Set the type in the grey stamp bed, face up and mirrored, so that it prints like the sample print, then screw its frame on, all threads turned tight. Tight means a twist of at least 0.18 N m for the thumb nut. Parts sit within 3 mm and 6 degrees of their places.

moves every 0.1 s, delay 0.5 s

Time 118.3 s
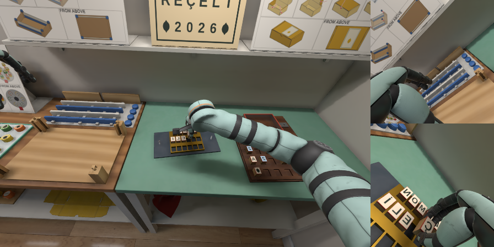C544 R509613352500600500487501599019t513524604i519556605m505555605e582577297 L413545320499600500513500401080t513510603i518411604m503410605e375523234

R501513497
R501506497
R501504498
R501505498
hold
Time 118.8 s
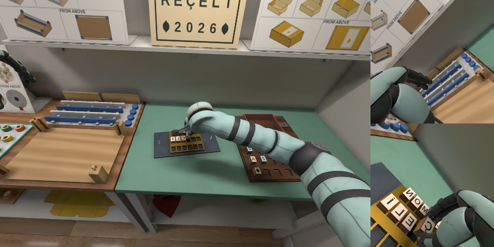C544 R508615352500600500485500599019t513524604i519556605m505555605e581578297 L413545320500600500513500401080t513510603i518411604m503410605e375523234

hold
R501502498t500511497i500494499m500495499
R501503498t500504499i500498499m500498499
R501502498t500499500i500501500m500501500
Rt500499500i500502500m500502500
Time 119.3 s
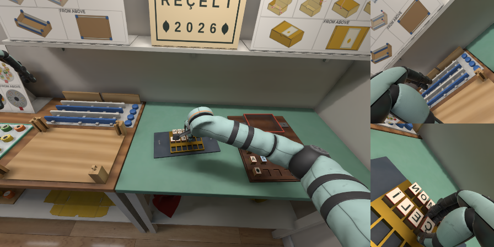C544 R508619352500600500484500599019t513524604i519555605m505555605e582580296 L413545320500600500513500401080t513510603i518411604m503410605e375523234

R501501498t500499500i500502500m500502500
R501500497t500499500i500503500m500504500
R501497497t500498500m500505501
R501494498
R500489498
R502485498t500499500
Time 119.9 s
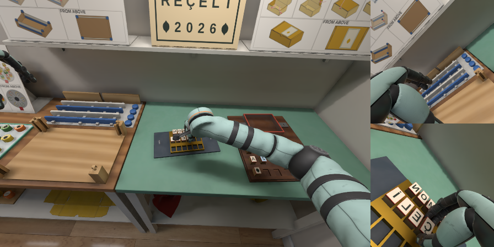C544 R508619352500600500484500599022t513521604i519557605m505555605e582580296 L413545320500600500513500401080t513510603i518411604m503410605e375523234

R513488497i500501500
R527495498500501500500t500499500e514495497
R539499498500502500500e523496492
R547500498500502500500e528497488
R550500498500502500500
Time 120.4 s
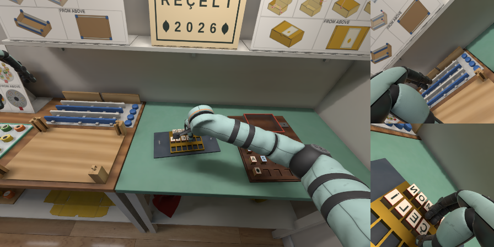C544 R508616352500600500484500599028t513519604i520559605m505560605e582579296 L413545320499600500513500401080t513510603i518411604m503410605e375523234

R551500498500502500500
R552501498499502500500
R551501498499503500500
R551500499
R551500499500502500500
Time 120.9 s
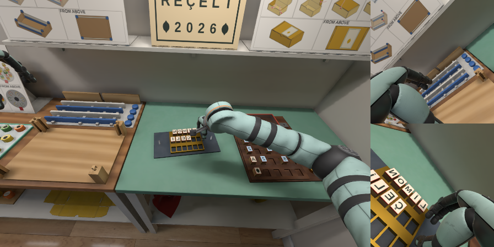C544 R524613352500600501486500599029t513518604i520560605m505560606e595576291 L413545320500600500513500401080t513510603i518411604m503410605e375523234

R551501498500503500500
R552501498
R552501498500502500500
R551500498500503500500
R551500498
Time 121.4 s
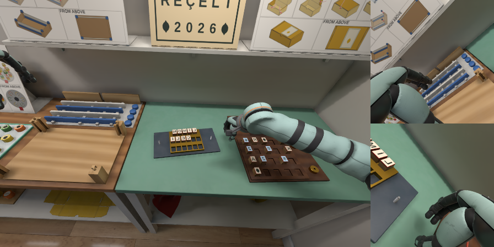C544 R552613352500600500489500599029t513518604i520560605m505560606e615570278 L413545320500600500513500401080t513510603i518411604m503410605e375523234

R551501498500502500500
R549501498501503500500
R546500498501503500500
R538500497
R529500497500502499500
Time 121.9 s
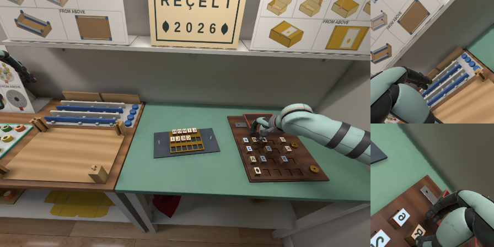C544 R579613352500600500493500600029t513518604i520560605m505560606e626561264 L413545320500600500513500401080t513510603i518411604m503410605e375523234

R516501497
hold
hold
hold
hold
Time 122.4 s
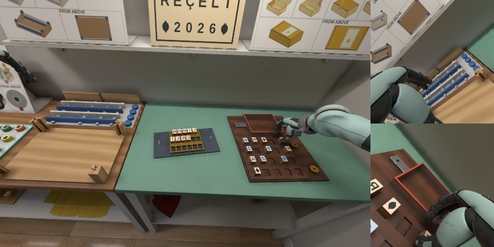C544 R604613352499600500496500600029t513518604i520560605m505560606e631553256 L413545320499600500513500401080t513510603i518411604m503410605e374523234

hold
hold
hold
R501507498
R501514498
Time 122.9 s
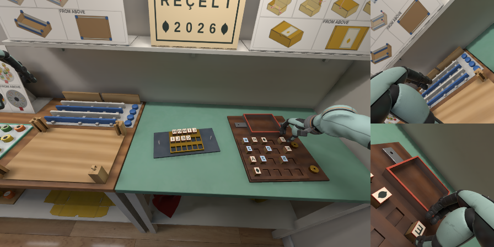C544 R608614351500600500498500600029t513518604i520560605m505560606e631552255 L413545320499600500513500401080t513510603i518411604m503410605e375523234

R501514498
R501510498
R501505497
R501501497501500500500
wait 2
R501501498t500503500i500498500m500497500
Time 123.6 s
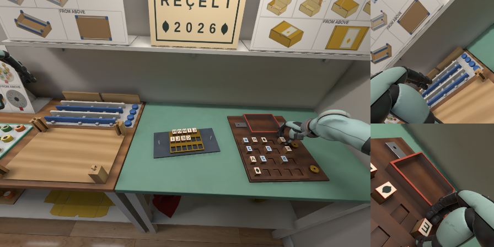C544 R608619352500600500498500600029t513518604i520560605m505560606e631555256 L413545320499600500513500401080t513510603i518411604m503410605e374523234

Rt500505500i500496500m500495500
Rt500505500i500496500m500494500
R501500497t500504500i500495500m500494500
R501499497t500499500i500495500m500499500
R501497497t500501500i501500500m500498499
R501489497t501508498i500499499m500496498
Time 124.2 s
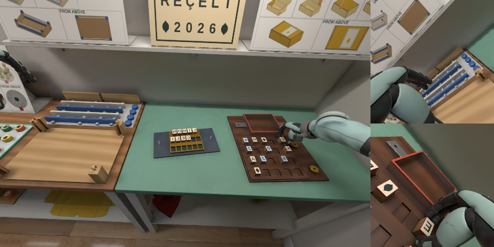C544 R608619352500600500497500600028t513519604i520560605m505560606e631556256 L413545320499600500513500401080t513510603i518411604m503410605e375523234

R500481497t501515496i499496498m500493497
R495481498500500500500t502518495i499493498m500492497
R486486498
R473492498500499500500t501516495m500491497
R462498498
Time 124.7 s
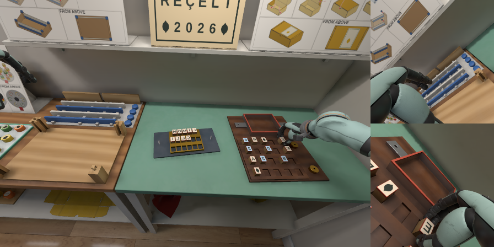C544 R608619352500600500497500600022t513520605i520555606m505555606e631556256 L413545320499600500513500401080t513510603i518411604m503410605e375523234

R454500499501499501500i499493498
R451500499501498501500
R450501498
R450501498500499500500
R449501498500498500500
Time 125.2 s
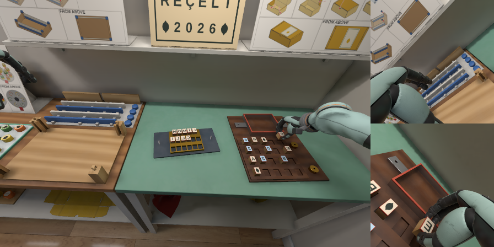C544 R601611352500600500496501600019t513523604i520555605m506555605e630553257 L413545320499600500513500401080t513510603i518411604m503410605e374523234

R449500499
R450500499500498501500
R450501499
R450501498501499500500
R450501498501498500500
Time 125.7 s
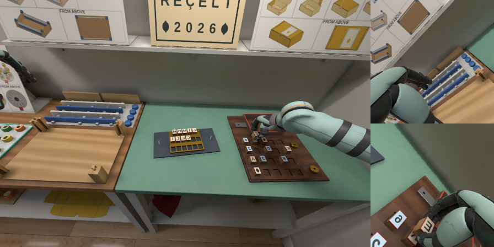C544 R574612352500600500494500600019t513524604i520555605m506555606e624562267 L413545320499600500513500401080t513510603i518411604m503410605e375523234

R449501498
R450501499500499500500
R453500498500498500500
R459500498
R468500498500499501500
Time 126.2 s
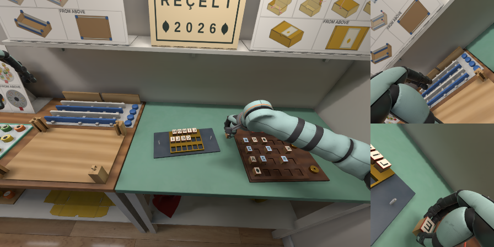C544 R546612353500600500491500600019t513524604i520555605m506555606e611571282 L413545320499600500513500401080t513510603i518411604m503410605e375523234

R477500498
R488500497
hold
hold
R501500498
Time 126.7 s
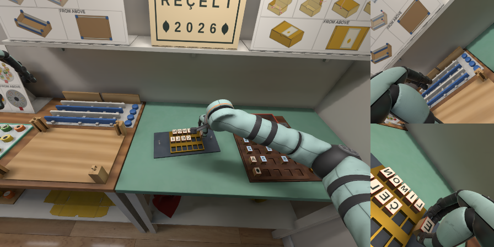C544 R520612353501600500488500599019t513524604i520555605m506555606e591576293 L413545320499600500513500401080t513510603i518411604m503410605e375523234

Re492499504
hold
R501505498500499500500
R502513499500497500500
R502514499
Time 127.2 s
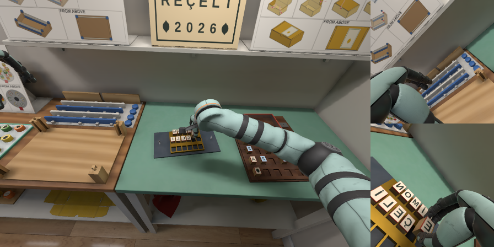C544 R514612353500600500487500599019t513524604i520555605m506555606e586577295 L413545320499600500513500401080t513510603i518411604m503410605e375523234

R501508498500499500500
R500505497
R500506497
R501505498
R501503498
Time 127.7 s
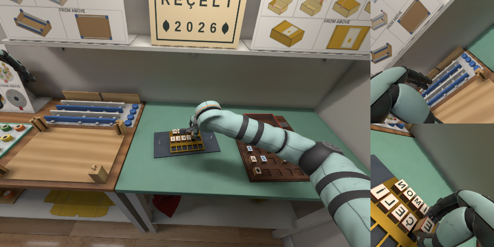C544 R514615353500600500485500599019t513524604i520555605m506555606e587577295 L413545320500600500513500401080t513510603i518411604m503410605e375523234

hold
R501501498500500500500
hold
R501502498t500508498i500496499m499495498
Rt499500500i500499500m500500501
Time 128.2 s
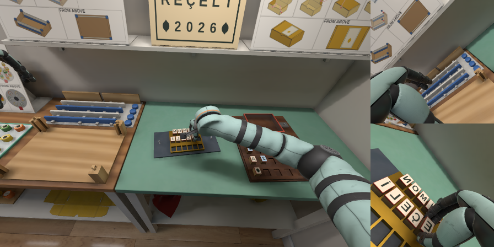C544 R514618353500600500484500599019t513523604i520555605m506555606e586579294 L413545320500600500513500401080t513510603i518411604m503410605e375523234

R501502498t500499500i500501500m500501500
Rt500499500i500502500m500502500
Rt500499500i500503500m500503500
R501501498t500498500i500503500m500504500
R501499498t500498500m500506501
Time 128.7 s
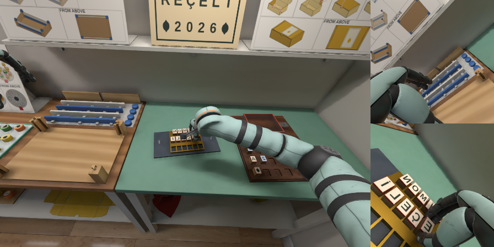C544 R514619353500600501484499599019t513523604i520555605m506555606e587579294 L413545320500600500513500401080t513510603i518411604m503410605e375523234

R501496498m500506501
R500491498m500506501
R500486498
R507487497
R519492497500501500500i500501500m500499499
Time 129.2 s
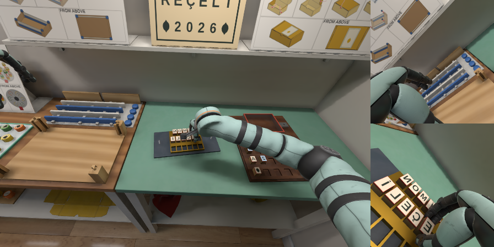C544 R514619353500600501484499599025t513520605i520559605m506556605e587579295 L413545320500600500513500401080t513510603i518411604m503410605e375523234

R531497497500502500500
R542499497500503500500
R548500497500503500500m499499500
R549501497499503500500
R549501497499503500500
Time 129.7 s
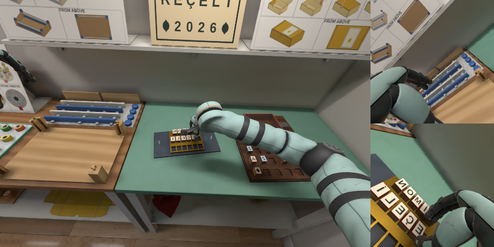C544 R515614353500600500484500599029t513519605i520559605m506562606e588576295 L413545320500600500513500401080t513510603i518411604m503410605e375523234

R549500497500503500500
R549500497500503500500
R549501497500503500500
R548501497500503500500
R546501497500503500500
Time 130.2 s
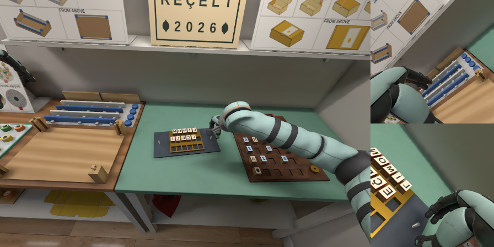C544 R537613352500600500489500599029t513519605i520560605m505560605e605573286 L413545320500600500513500401080t513510603i518411604m503410605e375523234

R540501497500503499500
R532500497
R521500498500502500500
R510501498
hold
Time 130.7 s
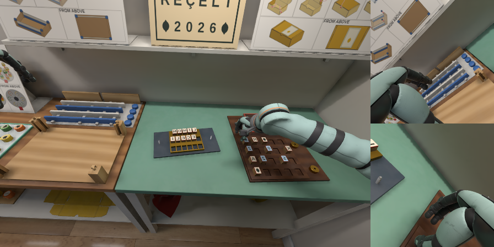C544 R563613351500600500494500600029t513519605i520560605m505560605e620566272 L413545320500600500513500401080t513510603i518411604m503410605e375523234

R500500498
hold
R500504498
R500511498
R501514498
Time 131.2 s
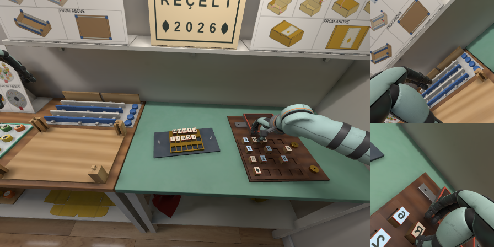C544 R577613351500600500497500600029t513519605i520560605m505560605e626561265 L413545320499600500513500401080t513510603i518411604m503410605e375523234

R501512498
R500508498
hold
R501501498
hold
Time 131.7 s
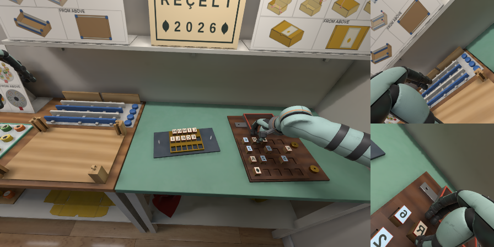C544 R577615351500600500497500600029t513519605i520560605m505560605e626562265 L413545320499600500513500401080t513510603i518411604m503410605e375523234

hold
hold
Rt500503500i500498500m500497500
R501501498t500505500i500496500m500495500
Rt500505500i500496500
Rt499505500i500496500m500495500
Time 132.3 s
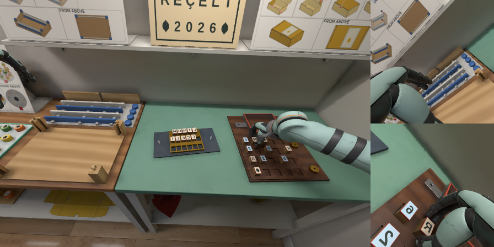C544 R577619351500600500497500600029t513519605i520560605m505560605e625564265 L413545320499600500513500401080t513510603i518411604m503410605e375523234

R501499498t499500500i500495500m501500500
R501497498t500504499i499499500m500498499
R501489498t501511497i499497499m500496498
R500482498t502517495i499495498m499493497e492497513
R494481499500499500500t502517495i499493498m500492497
R486485499500498500500i499492498m500491497
R473493499
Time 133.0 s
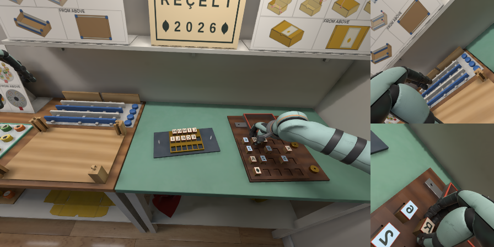C544 R577619350500600500497500600022t512521605i520555606m506556606e625564265 L413545320499600500513500401080t513510603i518411604m503410605e375523234

R463498501501499500500
R456501501501498500500
R452501501500497501500
R451501500
R451501500500498500500
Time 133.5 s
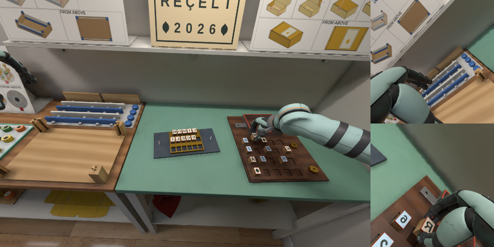C544 R574612351500600500496500600019t513524604i520556605m506555605e625561267 L413545320499600500513500401080t513510603i518411604m503410605e375523234

R452501500501498500500
R453501500501498500500
R456501500500498500500
R460501499500498501500
R468501499500498501500
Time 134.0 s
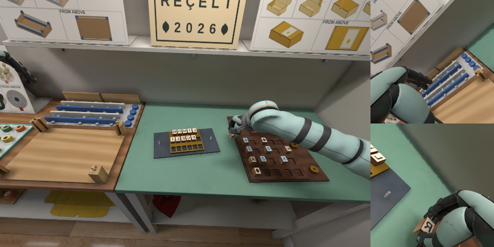C544 R550612352500600500492500600019t513524604i520555605m506555605e613569280 L413545320499600500513500401080t513510603i518411604m503410605e375523234

R477500499
R488500498
R497500497501499500500
hold
hold
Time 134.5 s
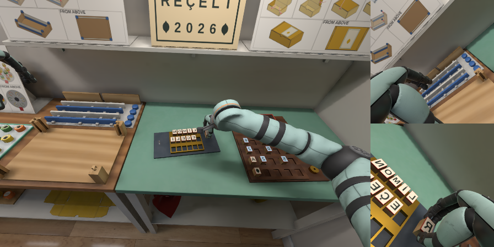C544 R526613353500600500489500599019t513524604i520555605m506555605e596575292 L413545320499600500513500401080t513510603i518411604m503410605e375523234

hold
hold
hold
R501500499
hold
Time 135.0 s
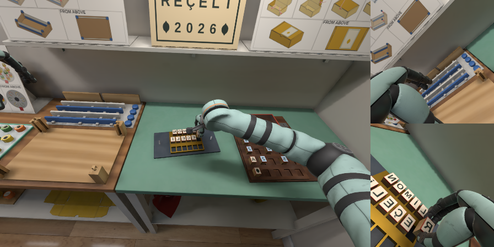C544 R519613354500600501487499599019t513524604i520555605m506555605e590576294 L413545320499600500513500401080t513510603i518411604m503410605e375523234

R501500498
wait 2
R500508497499499500500
R500515497499498500500
R500512498
R501506498
R501505498
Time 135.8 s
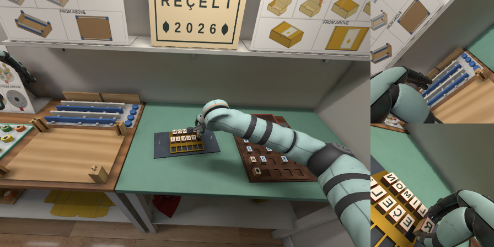C544 R519613354500600501487499599019t513524604i520555605m506555605e591576294 L413545320500600500513500401080t513510603i518411604m503410605e375523234

R500505498
R500504498
hold
hold
hold
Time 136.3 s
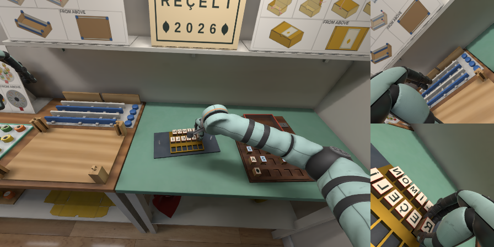C544 R519618354500600500485500599019t513524604i520555605m506555605e590578293 L413545320499600500513500401080t513510603i518411604m503410605e375523234

R501500497t501508498i500496499m499496499
Rt499500500i500499500m500499500
Rt500499500i500501500m500501500
Rt500499500i500502500m500502500
R500499498t500498500i500502500m500502500
R501498498t500498500i500503500m500503500
R501496497t500497500
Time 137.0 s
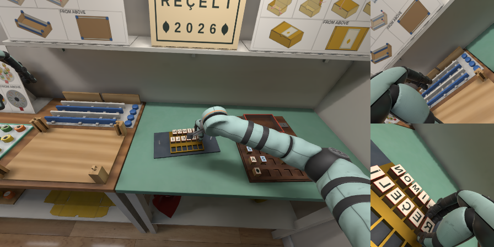C544 R519619354500600500485500599019t513524604i520556605m506555605e590579293 L413545320500600500513500401080t513510603i518411604m503410605e375523234

R500493497
R500489498
R502486497
R510490491
R519495483500501500500
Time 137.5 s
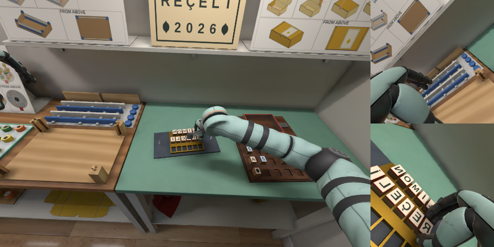C544 R519619354500600500485500599025t513521605i520559605m506558606e590579293 L413545320499600500513500401080t513510603i518411604m503410605e375523234

R529499477500502500500
R536500472500503500500
R538501470500503500500
R538501470499503500500
R539501470499503500500
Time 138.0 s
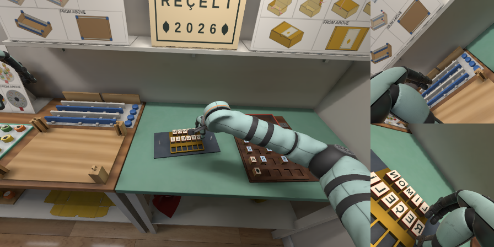C544 R521614352500600500485500599029t513519605i520560605m506560606e593576293 L413545320500600500513500401080t513510603i518411604m503410605e375523234

R539502469499503500500
R539501469499503500500e526483474
R539501470499503500500e523479474
R537501472500503499500
R535501474500503499500
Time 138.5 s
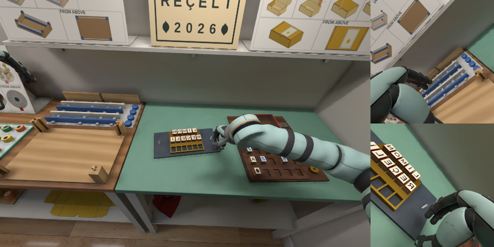C544 R539613338500600501489499599029t513519605i520560605m506560606e611573281 L413545320500600500513500401080t513510603i518411604m503410605e375523234

R529501478499503500500
R522501482
R513501490
R505501496500501499500
hold
